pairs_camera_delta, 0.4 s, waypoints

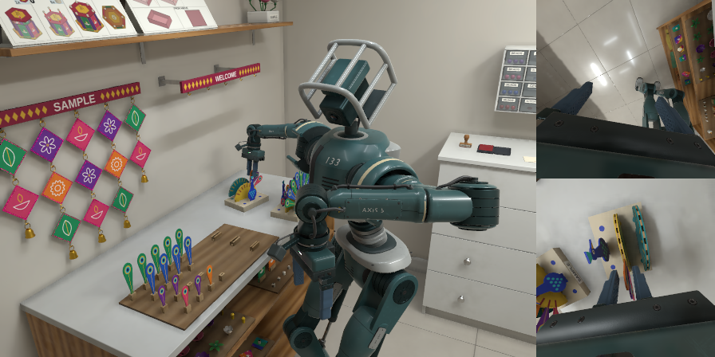R -78 -22 2045, -8 97 25, -73 -22 65, 24. L 89 240 877, 3 93 37, -36 -34 87, 110. Base. Camera 1632, -3 -93 -37

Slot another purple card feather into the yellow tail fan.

R: position x=-1 y=-21 z=-7 | base forward=+0 left=+0 turn_left=+0.0
